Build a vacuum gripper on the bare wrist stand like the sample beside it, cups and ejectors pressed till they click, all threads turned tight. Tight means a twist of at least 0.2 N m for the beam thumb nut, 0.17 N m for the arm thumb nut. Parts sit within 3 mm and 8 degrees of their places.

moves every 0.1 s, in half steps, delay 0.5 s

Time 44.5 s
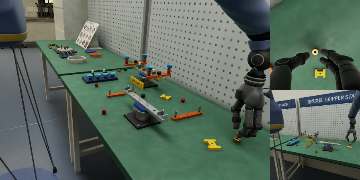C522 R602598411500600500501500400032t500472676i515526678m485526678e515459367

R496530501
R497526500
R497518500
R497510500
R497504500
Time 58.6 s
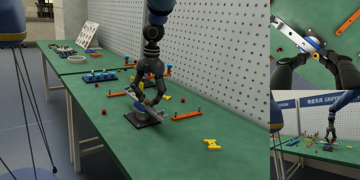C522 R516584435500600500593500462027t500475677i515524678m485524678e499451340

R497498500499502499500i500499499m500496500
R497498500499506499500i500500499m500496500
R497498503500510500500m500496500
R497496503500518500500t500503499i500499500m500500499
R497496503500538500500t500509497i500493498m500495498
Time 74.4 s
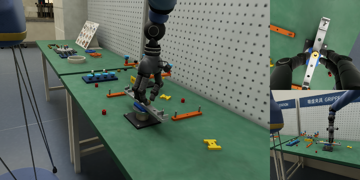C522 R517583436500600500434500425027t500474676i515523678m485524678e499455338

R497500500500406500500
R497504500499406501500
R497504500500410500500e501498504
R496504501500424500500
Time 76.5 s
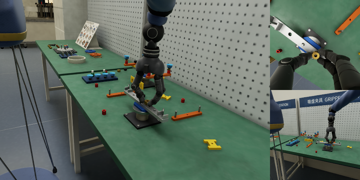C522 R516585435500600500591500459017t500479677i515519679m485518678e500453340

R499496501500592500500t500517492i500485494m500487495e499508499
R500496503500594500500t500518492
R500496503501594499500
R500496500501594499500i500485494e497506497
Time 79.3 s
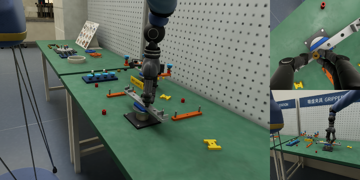C522 R517585435500600500525500597012t500482676i515517678m485515677e497460337

R497496503500572500500
R497496503500550500500
R497496503500526500500
Rt500517493i500486495
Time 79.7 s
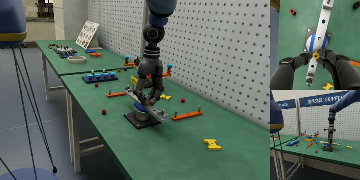C522 R516585435500600500582500557012t500482676i515517678m485515677e497461336

Rt500513495i500489496m500491497
hold
Rt500507497i500493498m500495498
R497496500500496500500t500501500i500499500m500499500
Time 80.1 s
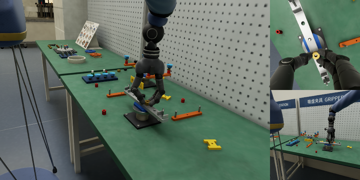C522 R516585435500600500600500507012t500482676i515517678m485515677e497462336

R497496500500488500500t500499500i500501500m500501500
R497494500500474500500t500498500i500502500m500502500
R499492501499454499500t500497499i500503499m500503499e500496500
R499490501499430499500t500496499i500504499m500505499e501488501
R499490501500412500500t500496500i500504500m500506500
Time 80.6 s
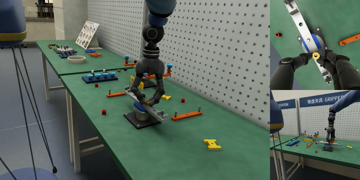C522 R516585435500600500600500503013t500481676i515518678m485516678e497462336

R497490500499406501500
R497492500499406501500t500499501m500502501
R499494501500406500500e499494499
R500496500500406500500
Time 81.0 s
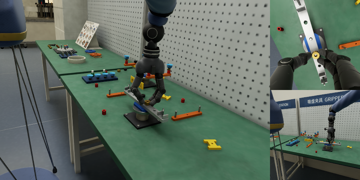C522 R516585435500600500597500524019t500478676i515520678m485518678e497462336

R500496500500406500500
R497498500499406499500e500494500
R499498501499404499500
R498496504500404500500
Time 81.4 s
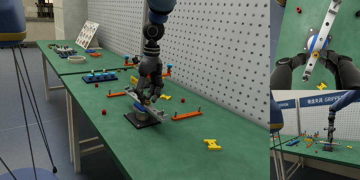C522 R516583435500600500560500580027t500474676i515524678m485524678e497460336

R497496503499406501500
R499496501497406500500e501496499
R499498501500406500500
R497498503500406500500e500494500
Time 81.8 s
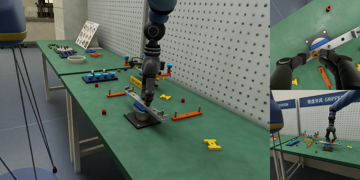C522 R517583435500600500493500600027t500474677i515524678m485524678e497459336

R497496503499406499500
R498496504499406499500
R497496503500406500500e499496501
R496496501500406500500
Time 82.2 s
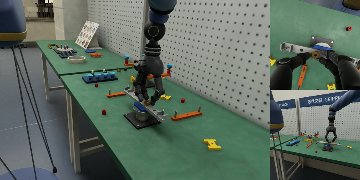C522 R517583435500600500429500570027t500474677i515524678m485524678e498458337

R497496503500404500500
R496498501499404501500e501498501
R496498501499406499500
R496498501499406499500e500494500
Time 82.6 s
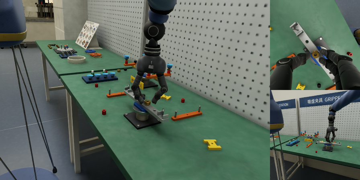C522 R517583435500600500400500506027t500474677i515524678m485524678e498457338

R496496501500406500500
R497494503500406500500
R494498500500406500500e499496499
R494500500499406501500
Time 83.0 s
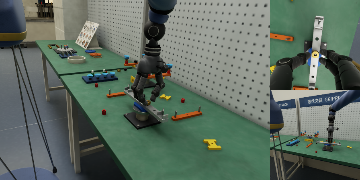C522 R517583436500600500421500438027t500474677i515524678m485524678e499456338

R497500500499406501500
R497502500500406500500e499496499
R497502500500404500500
R497502500500412500500
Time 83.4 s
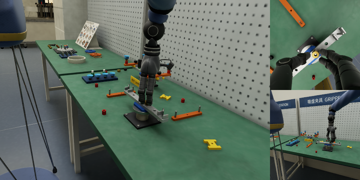C522 R517583436500600500482500402027t500474677i515524678m485524678e499455339

R497502500500430500500
R497502500500452500500
R496500501500478500500
hold
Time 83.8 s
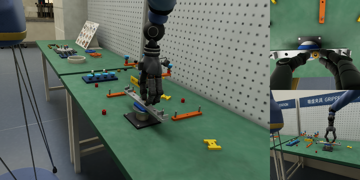C522 R516584436500600500551500414027t500474677i515524678m485524678e499454339

hold
Rt500504500i500496500m500497500
Rt500506500i500495500m500495500
Rt500506500i500495500m500495500
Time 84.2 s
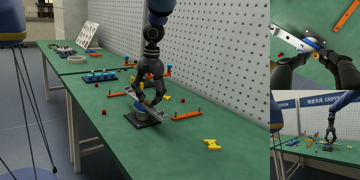C522 R516585435500600500588500452027t500474677i515524678m485524678e499454340

Rt500506500i500494500m500495500
R497496500500502497500t500501500i500494500m500495500
R497498500500506497500t500500499i500499499m500495500
R497498500500510500500t500518492i500487494m500489495
R496498501500518500500t500534482i500475488m500478489
